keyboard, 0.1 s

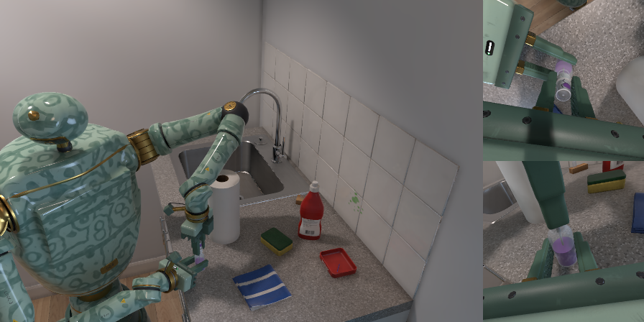R -129 878 862, 59 25 76, 79 0 -61, 30. L -129 822 862, -2 100 -1, 40 1 92, 21. Base. Camera 909, 0 51 86, 100 0 0

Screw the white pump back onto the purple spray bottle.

R> x30 L> d1 s1 x20
